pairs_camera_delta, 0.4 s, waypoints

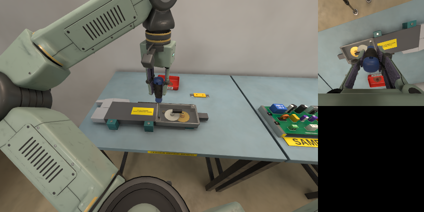R -2 -61 403, 0 71 70, -94 -23 24, 31. Base. Head -17 45. Camera 458, 0 -71 -71

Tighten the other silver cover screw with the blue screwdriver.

position x=+0 y=-1 z=-2 rotation rx=+0.2 ry=-37.5 rz=-36.8 grip=-30 | base forward=+0 left=+0 turn_left=+0.0
